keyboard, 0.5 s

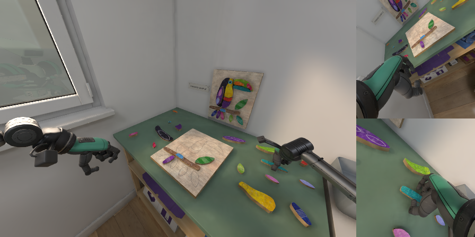R 463 485 399, 0 100 0, 64 0 77, 18, tips 17 24 107, 17 70 108, 6 44 74, -10 40 66, -22 39 60. L -256 343 279, 0 100 -1, -67 -1 -74, 17, tips 17 -25 106, 17 -69 108, 6 -43 74, -10 -40 66, -21 -39 60. Base. Camera 1288, 0 48 88, 100 1 0

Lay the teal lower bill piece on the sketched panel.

R> f7 s1 L> x1
